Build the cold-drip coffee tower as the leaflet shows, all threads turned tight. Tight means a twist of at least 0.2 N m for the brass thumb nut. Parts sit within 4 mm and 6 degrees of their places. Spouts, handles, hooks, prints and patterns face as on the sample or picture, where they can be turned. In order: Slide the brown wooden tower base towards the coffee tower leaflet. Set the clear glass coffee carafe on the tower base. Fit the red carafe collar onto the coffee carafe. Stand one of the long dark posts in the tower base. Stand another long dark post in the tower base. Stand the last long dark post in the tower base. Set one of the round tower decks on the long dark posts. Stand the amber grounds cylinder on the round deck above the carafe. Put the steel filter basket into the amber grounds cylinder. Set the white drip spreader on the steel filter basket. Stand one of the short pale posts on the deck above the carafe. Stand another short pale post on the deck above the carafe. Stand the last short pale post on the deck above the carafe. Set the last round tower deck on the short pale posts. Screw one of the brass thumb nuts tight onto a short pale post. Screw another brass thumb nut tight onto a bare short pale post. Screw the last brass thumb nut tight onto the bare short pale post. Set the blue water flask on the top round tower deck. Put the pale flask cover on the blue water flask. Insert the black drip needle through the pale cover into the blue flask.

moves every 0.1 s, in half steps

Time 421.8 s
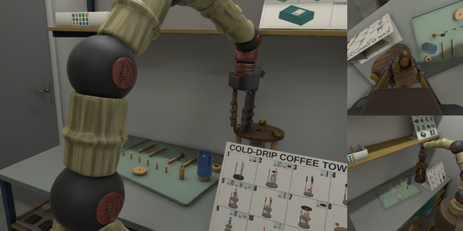C516 R561573478500600500438500579037e498473398

R498498497500516500500
R499498498500552500500
R497498499501590502500
R496498501501610502500
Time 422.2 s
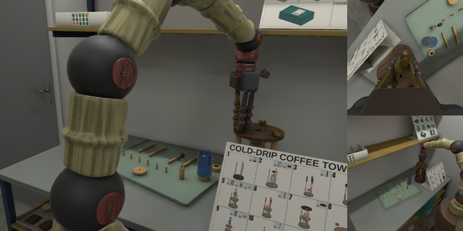C516 R562573478500600500469500595027e498473398

R496498501501614502500
R496498501501616502500
R496498501501616502500
R496498501501616502500
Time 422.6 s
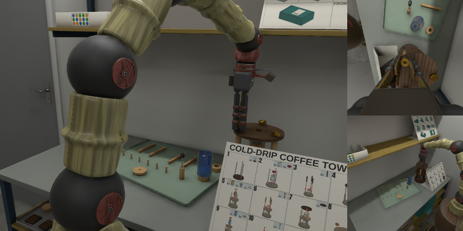C516 R562573478500600500549500587026e498473398

R496498501501616502500
R494498502501616502500
R494498502501614502500
R496498501504614502500
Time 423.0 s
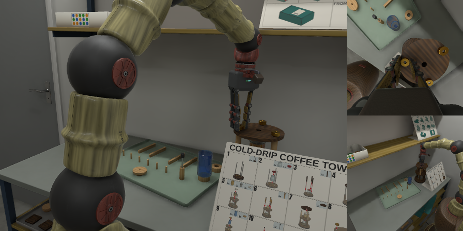C516 R562573478501600500597499523026e498473398

R496498501504616502500
R496498501502616503500
R497498502501616502500
R497498502501616502500
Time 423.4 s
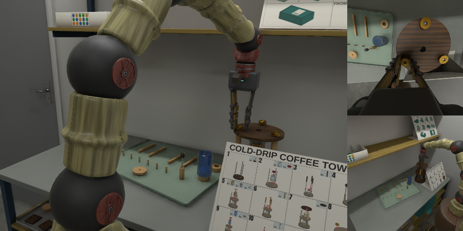C516 R561573478501600500583499444026e498473398

R497498502503616501500
R497498502503616501500
R497498502504616502490
R497498502504614502500
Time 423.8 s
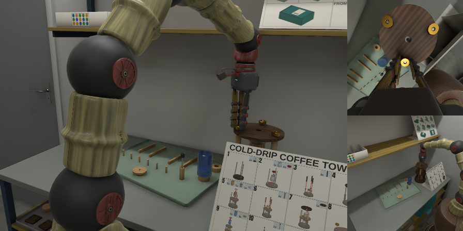C516 R561573478501600499515499401026e498473398

R497498502504614502500
R497498502503616501500
R496498501503616501500
R496498501503616501500
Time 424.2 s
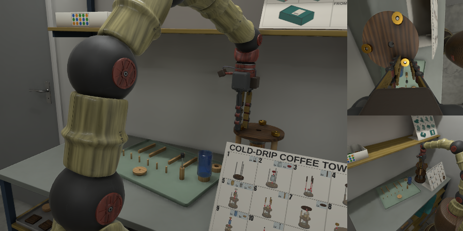C516 R561573478500600500438500422026e498473398

R496498501503616501500
R496498501503616501500
R496498501503616501500
R496498501503616501500
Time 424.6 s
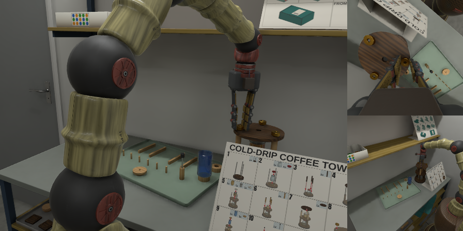C516 R561574478500600500400500493026e498473398

R496498501501608502500
R496498501501568502500
R496498501501528502500
hold
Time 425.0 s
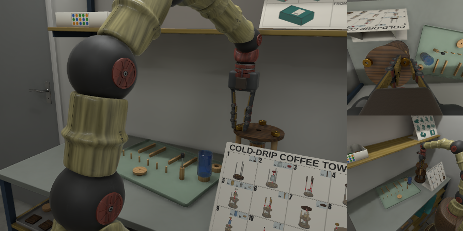C516 R561574478501600500410501543026e498473398

hold
R496498501503498501511
R496498501503496501500
R496498501501490502500
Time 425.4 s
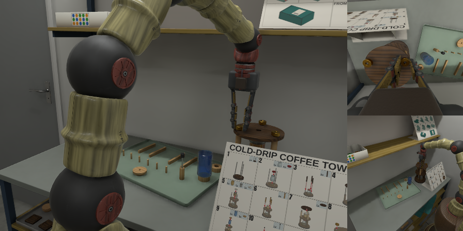C516 R561574478501600500410501543027e498473398

R496496501501478502500
R499496498500442500500
R499494496501408497500
R498496497501390497500
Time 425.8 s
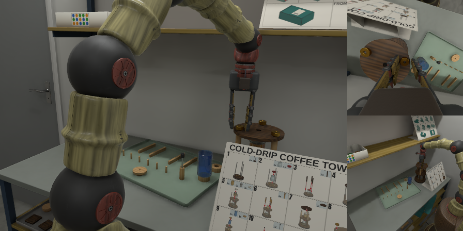C516 R561574478500600500400500506037e498473398

R496496498500386500500
R496496498499384498500
R499496498501386497500
R498496497499386498500
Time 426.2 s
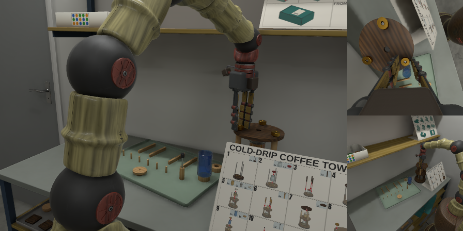C516 R561574478501600501428501431037e498473398

R498496497499386498500
R497496499499386498500
R497496499500386500500
R497496499500386500500
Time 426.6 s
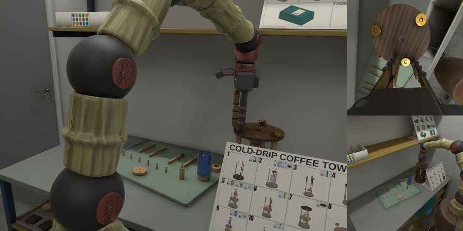C516 R561573478500600500501500400037e498473398

R498496497501386497500
R498498497501386497500
R496496498499386498500
R497496499499386498500
